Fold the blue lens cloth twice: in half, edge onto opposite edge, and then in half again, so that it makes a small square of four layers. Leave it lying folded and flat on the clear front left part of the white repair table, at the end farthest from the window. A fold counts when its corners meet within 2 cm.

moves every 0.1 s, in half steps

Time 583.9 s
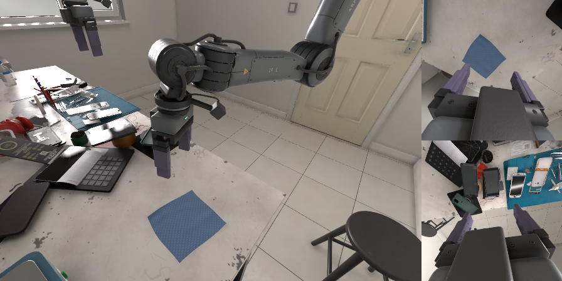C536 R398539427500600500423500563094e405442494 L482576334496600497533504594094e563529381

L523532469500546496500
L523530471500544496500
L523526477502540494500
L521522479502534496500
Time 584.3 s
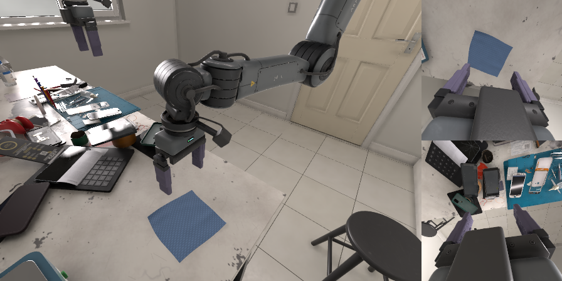C536 R398539427500600500423500563094e405441494 L487583328499600499561501579094e563529380

L517518483502528498500
L514516489500522498500
L508510490500516498500
L506506494500510498500
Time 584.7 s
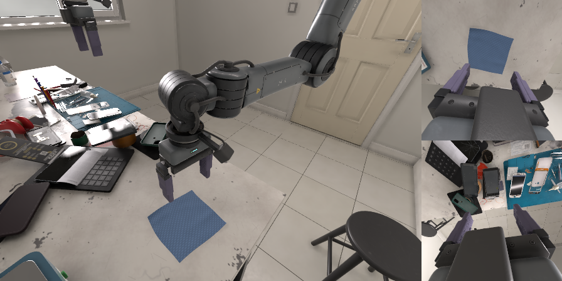C536 R398539427500600500423500563094e405441494 L490585326500600500572500569094e563529379

L502502498500504500500
hold
L500500500
hold
L500502500500500500460
L500520500500500500460
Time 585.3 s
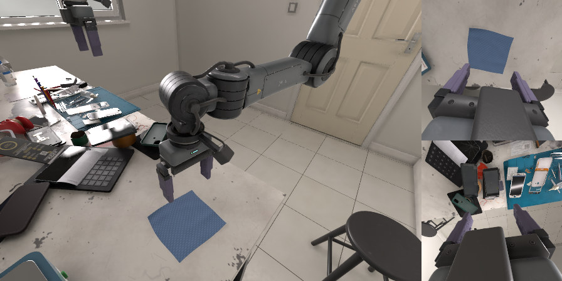C536 R398539427500600500423500563094e405441494 L490586326500600500574500568094e563529379

L500546498500500500460
L502562498
L502566498
L500566498500500500463
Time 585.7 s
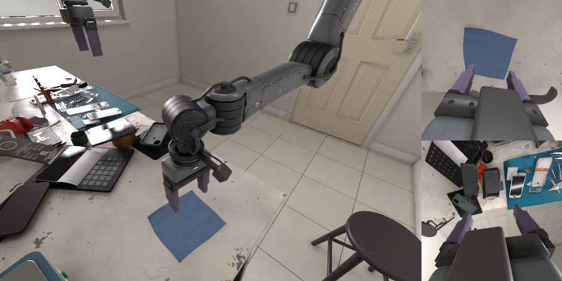C536 R398539427500600500423500563094e405441494 L490596325500600500574500568074e563528376

L500564498
L500564498
L500564500
L500552500
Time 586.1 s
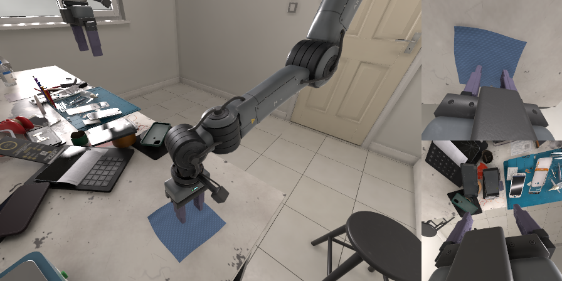C536 R398539427500600500423500563094e405441494 L491613325501600500574499568044e561527373

L500532500
L500516500
hold
hold
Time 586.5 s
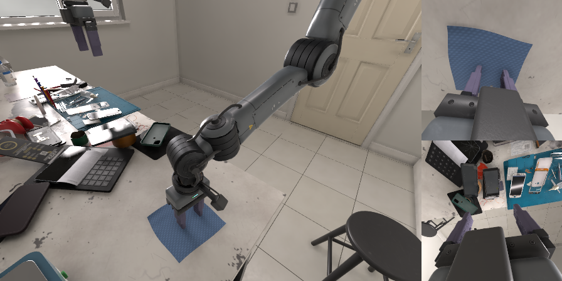C536 R398539427500600500423500563094e405441494 L490617325500600500574500568044e559526371

L519504515
L539506532
L562506548500496500500
L576506559500494500500
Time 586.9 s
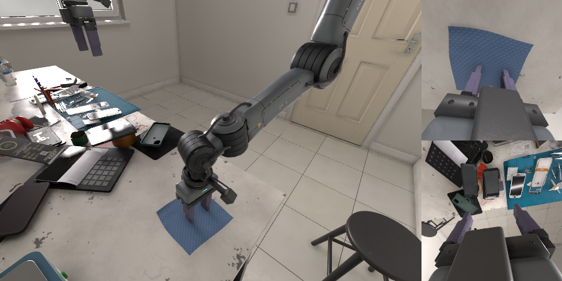C536 R397539427500600500423500563094e405441494 L495617329500600500573500568044e568529377

L581506565500492500500
L581506565500490500500
L581506565502488500500e575504567
L582508563502488498500e573496565
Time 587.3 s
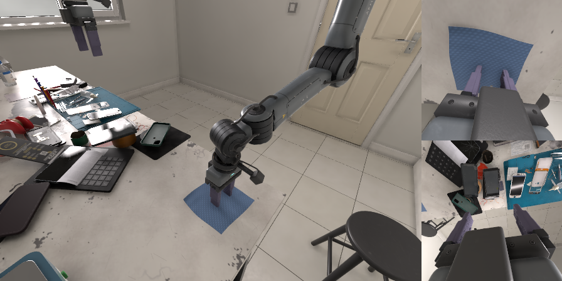C536 R398539427500600500423500563094e405441494 L514617343499600500568500574044e585532391

L580506563500490498500e574490557
L578506561500492500500
L564506549
L547506534
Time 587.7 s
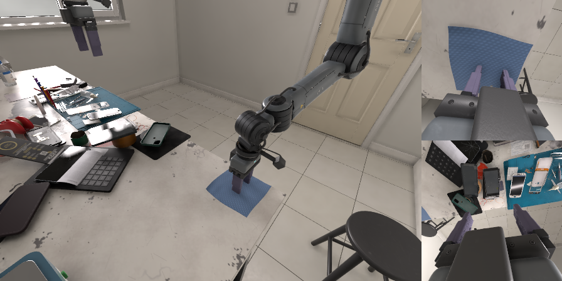C536 R398539427500600500423500563094e405441494 L528617354500600500563500577044e600529402

L525500519
L512492510498498500497
L510470510490498506500
L515452517481500515500
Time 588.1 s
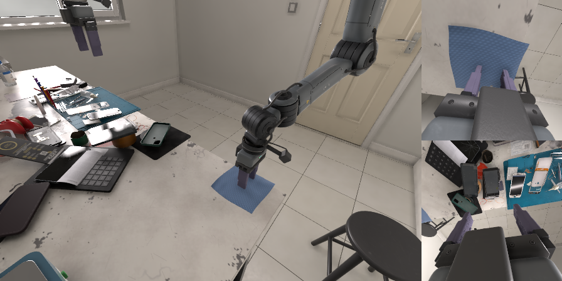C536 R397538427500600500423500563094e405441494 L533614358498600497563504578041e607527404

L527460531471500525500e615456483
L532476541463500533500e619446465
L534488545459500534500e595446480
L534494543459500532500
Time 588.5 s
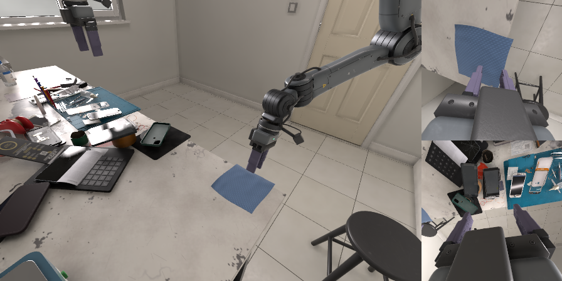C536 R398539427500600500423500563094e405441494 L539608366477593472558537573041e630517400

L521496527473500519500
hold
L496498494498500502500
L498500498
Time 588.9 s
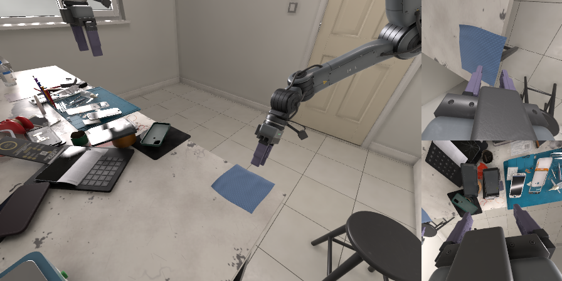C536 R397539427500600500423500563094e405441494 L542607369469586461554550567041e633514402

hold
hold
hold
hold
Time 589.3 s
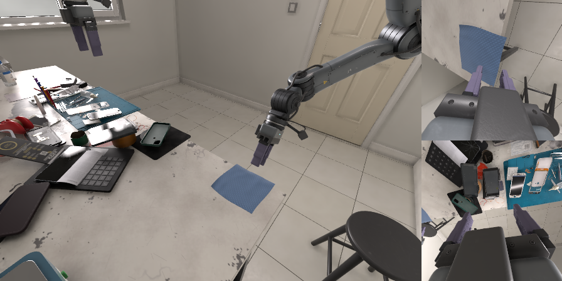C536 R398539427500600500423500563094e405441494 L542607370469587461554550567041e633514402

hold
hold
L500512500483500513500
L500522502469500525500
L502526508463500529500
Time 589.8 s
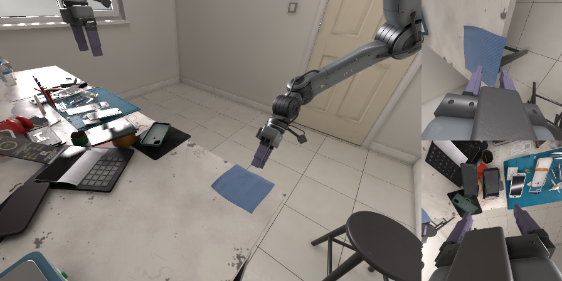C536 R398539427500600500423500563094e405441494 L542610370459576449547566559041e632514404

L502526504463500531500
L498528502465500529500
L494530498469500525500
L483522485481500515500
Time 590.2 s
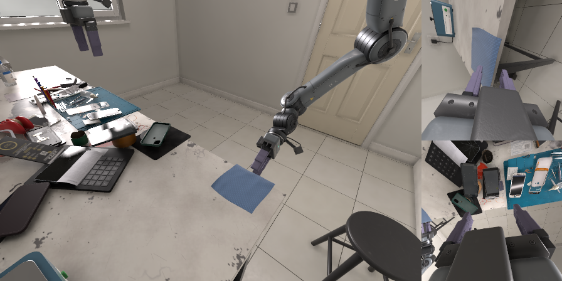C536 R398539427500600500423500563094e405441494 L542616370447553434533585542041e623519410

L475510473494500506493
L483494475
L496486492500500500475
L506490506
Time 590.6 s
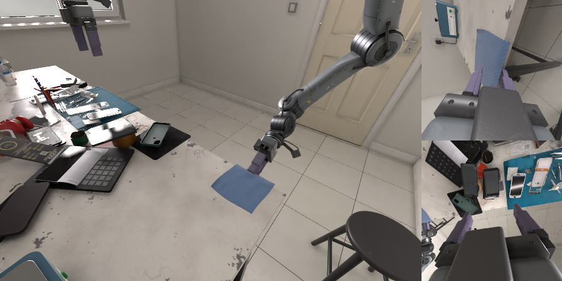C536 R398539427500600500423500563094e405441494 L538615366446550432531587539037e620520409

L506498508500500500460
L504502504
L502502504
hold
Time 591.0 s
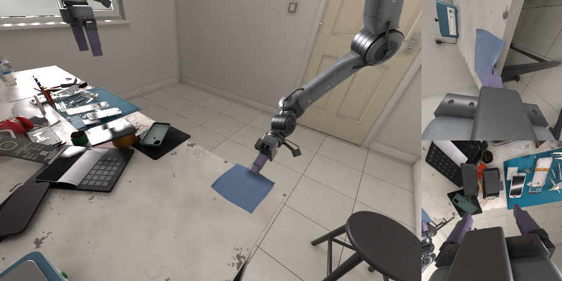C536 R398539427500600500423500563094e405441494 L539615367446550432531587539002e621520409

hold
hold
L498498496519500485500
L496494494537500469500
L496490492543502466500
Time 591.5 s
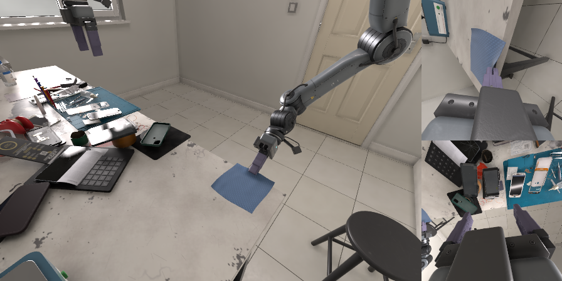C536 R398539427500600500423500563094e405441494 L539615367452564440540577550002e626518406

L496490496543502466500
L494492496543500466500
L494494494543500466500
L494494494543500466500
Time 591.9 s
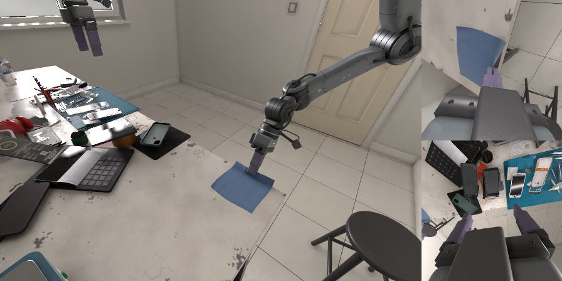C536 R398539427500600500423500563094e405441494 L538613366469587462554549568002e628518399

L494494492543500464500
L494494492543500464500
L494496492543500464500
L496498494543498464500
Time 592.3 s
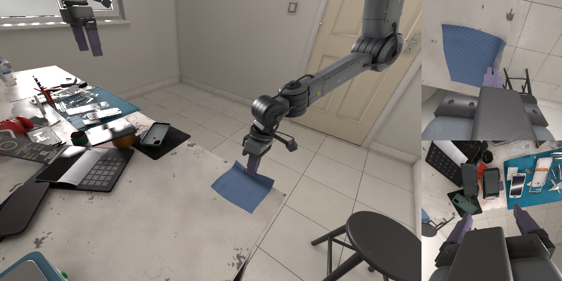C536 R398539427500600500423500563094e405441494 L536612363497600496563505578002e614525403

L494498494541498466500
L479498479531500475500
L466498461519500487500
L458498448508500494500
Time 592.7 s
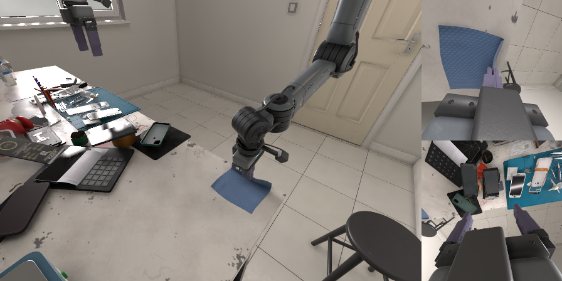C536 R398539427500600500423500563094e405441494 L532611358515597519561476576002e589531404

L458500450
L473500469
hold
L502502502
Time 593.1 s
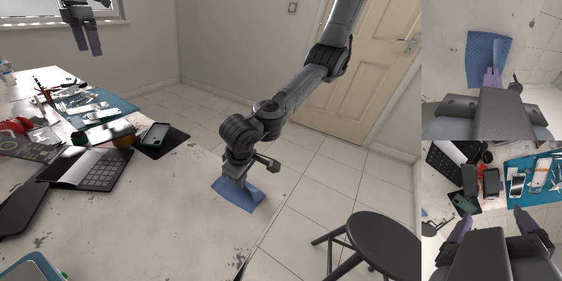C536 R397539427500600500423500563094e405441494 L526611351516597520561475575002e582531397

hold
hold
hold
hold
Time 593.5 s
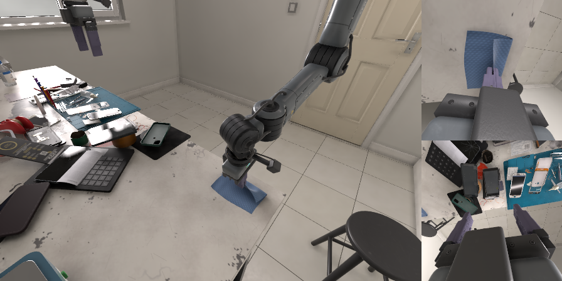C536 R398539427500600500423500563094e405441494 L527611351516597520561475575002e583532397

L485500483506498494500
L469502469512496488500
L465502463521496483500
L477504473529498477500
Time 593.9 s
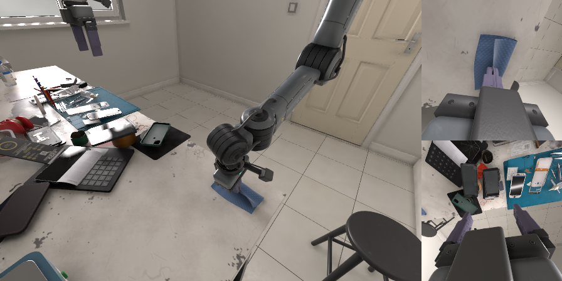C536 R397538427500600500423500563094e405441494 L522612346523593529557463573002e571531389

L487504483535498473500
L492502492533500475518
L498500498521500485500
L502502502508500494500
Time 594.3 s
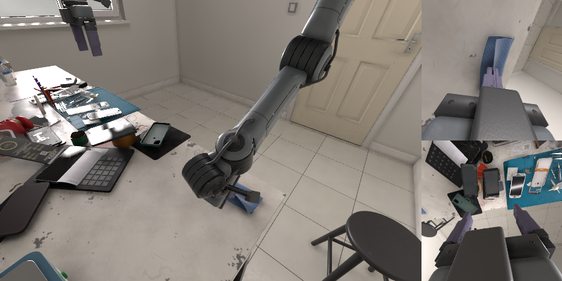C536 R397538427500600500423500563094e405441494 L519612344537579548548439563002e556525373

hold
L500500500
hold
hold
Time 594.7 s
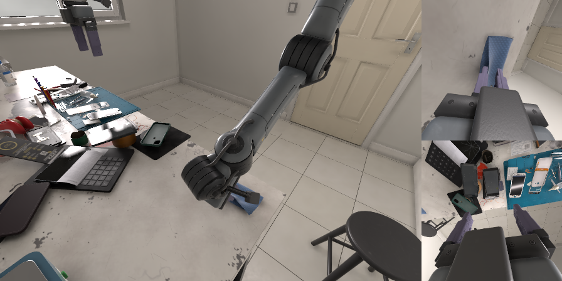C536 R398539427500600500423500563094e405441494 L520612344537579549548438562020e556525372

hold
hold
L492486490492500506504
L487472481484500511509
L492470490473500521500
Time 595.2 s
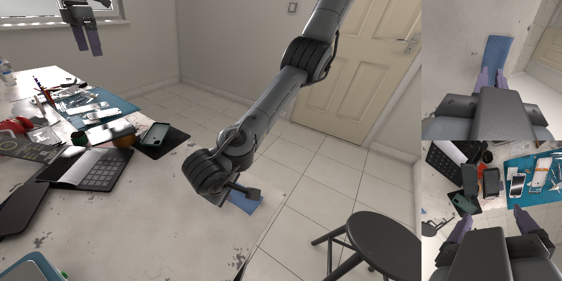C536 R398539427500600500423500563094e405441494 L518609342534583544551445566020e558527376

L502476502465500527517
L513486515461500530500
L517492519459500530507
L523496525459500530500
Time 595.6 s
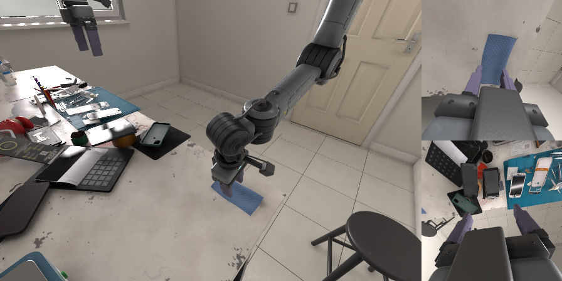C536 R398539427500600500423500563094e405441494 L520605344514597518559478577044e577532393

L525498531463500529500
L517498523479500519500
L506500508494500508500
L496500498
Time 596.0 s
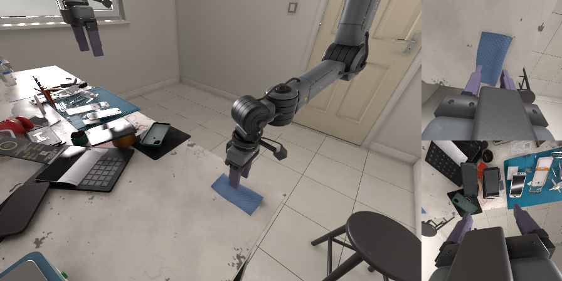C536 R398539427500600500423500563094e405441494 L524605348500600500561500579044e596530399

hold
hold
hold
hold
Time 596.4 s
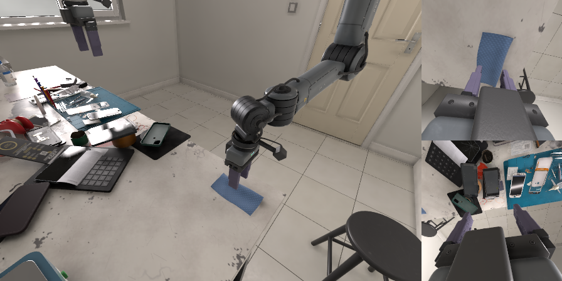C536 R398539427500600500423500563094e405441494 L524605348500600500561500579044e595530399

L502500500
hold
hold
hold
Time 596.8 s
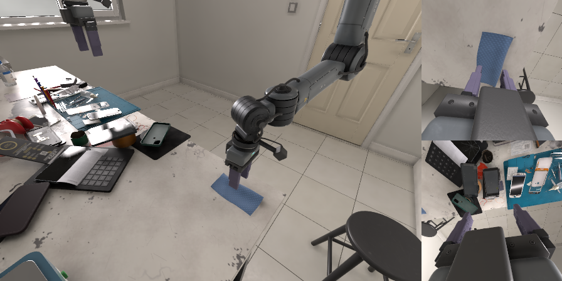C536 R398539427500600500423500563094e405441494 L524605348500600500561500579044e595530399

L498508502500522500500
L498518502500544500500e502502488
L498520502500552500500e503502484
L496520504500554500500e505500480
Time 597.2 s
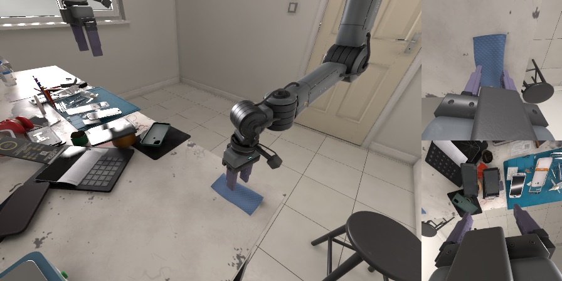C536 R398539427500600500423500563094e405442494 L523608349500600500582500557044e596531397

L496520502500554500500
L498520502500552500500
L498520502500552500500
L498522504500548500500
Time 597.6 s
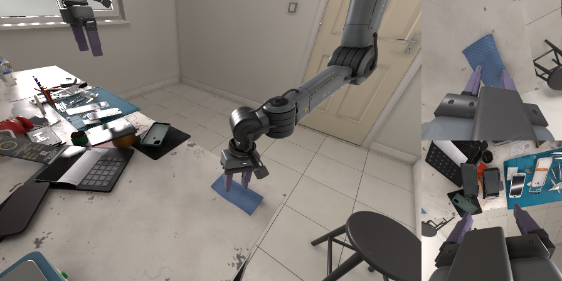C536 R398539427500600500423500563094e405441494 L523613349500600500598500520044e597530390

L498526502500528500500
L500530502500506502500
L504520502500480502500
L508508506500458500500
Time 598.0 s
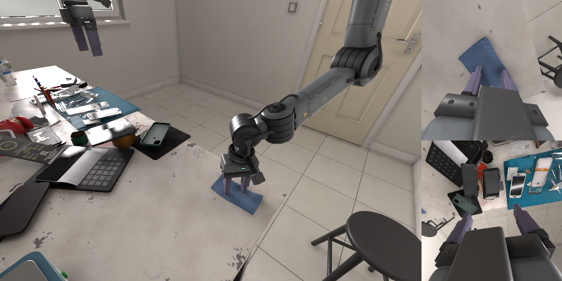C536 R398539427500600500423500563094e405441494 L523617349499600499598501522044e597530387

L510508510502448500500
L512508512502448500500
L512508512500448498500
L512508512500446498500
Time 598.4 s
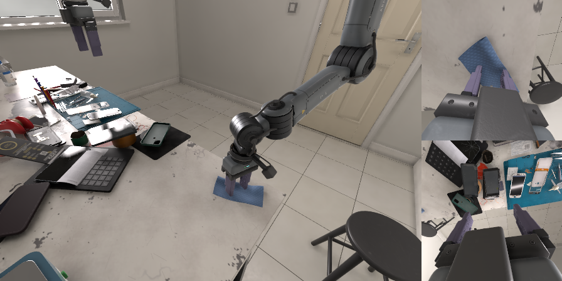C536 R398539427500600500423500563094e405441494 L524617351500600499582500557044e597530392

L512508512502446500500
L512508512502446500500
L512508510500446500500
L514508511500446498500
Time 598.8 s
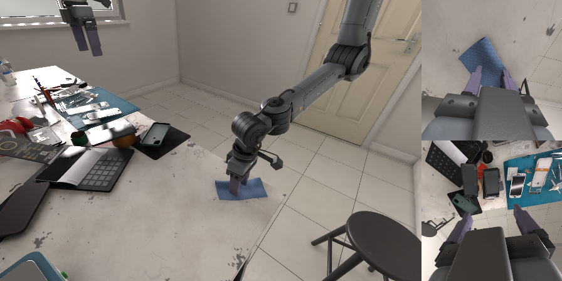C536 R398539427500600500423500563094e405441494 L526617352500600499554501584043e597530398

L512508512502446498500e491498532
L512508512502446500500
L512508512500446500500
L514508513500446498500
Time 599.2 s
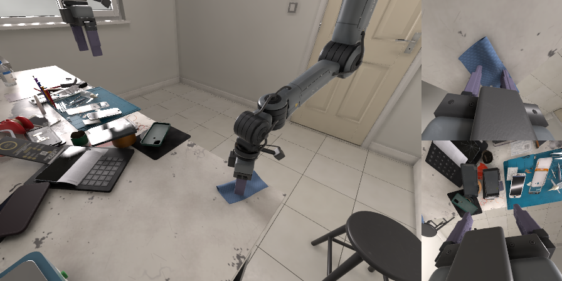C536 R398539427500600500423500563094e405441494 L527617353500600499518501598043e596530404

L512508512502448500500
L510506512502450500500
L508502510500468498500
L506494506500490498500
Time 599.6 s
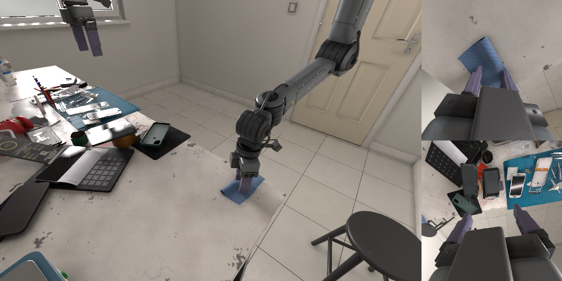C536 R398539427500600500423500563094e405441494 L529617355500600499490501600044e595529408

L506478504500512500500
L504464506500530500497
L510470510498544500500
L514482513498550502500
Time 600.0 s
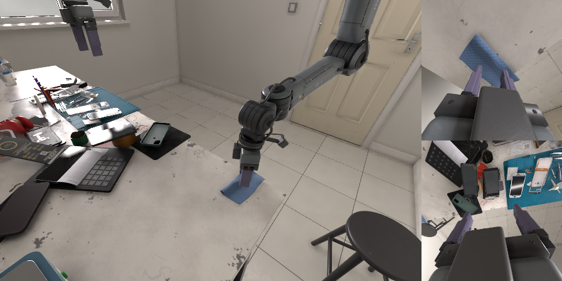C536 R398538427500600500423500563094e405441494 L530611357500600498516502599044e601528407

L515488517496552502500
L517490521494552502500
L525492525488550506500
L531492531484546509500e587468475
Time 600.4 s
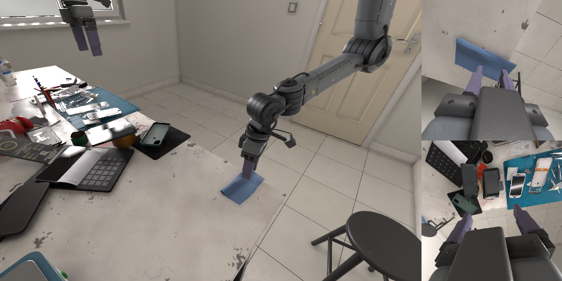C536 R397538427500600500423500563094e405441494 L535608362495600492552510585041e613525404

L531494535473532519500e602456448
L527496533463516529500e597452434
L529498529459508532500
L525498527461504530500
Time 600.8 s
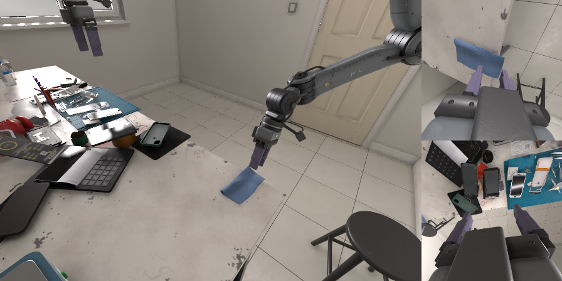C536 R398539427500600500423500563094e405442494 L540608368476593471558538573041e632516393

L515498517475502519500
hold
hold
hold
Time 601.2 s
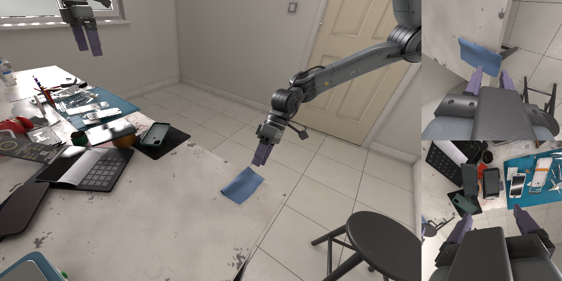C536 R398539427500600500423500563094e405442494 L542607370468587461555550567041e634514394

hold
hold
L498518498483498513500
L498536498465498529500
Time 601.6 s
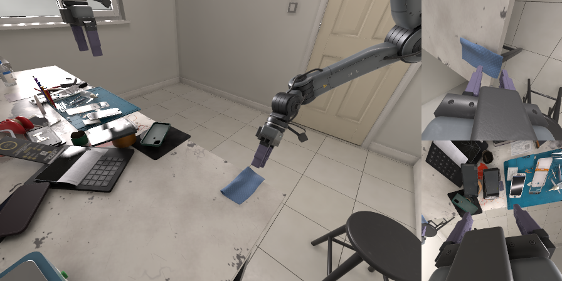C536 R398539427500600500423500563094e405442494 L542610369463581454550559563041e633514395

L500544504461500532500
L498542500463500529500
L485528481477500517500
L473512471492502506493
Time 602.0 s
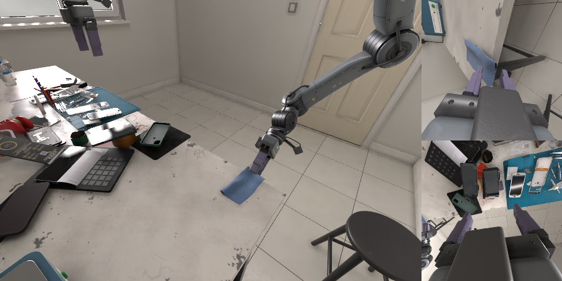C536 R398539427500600500423500563094e405442494 L540617368451562439539579548041e625519402

L481496475
L496486492500500500475
L508490508
L510496510502500500462
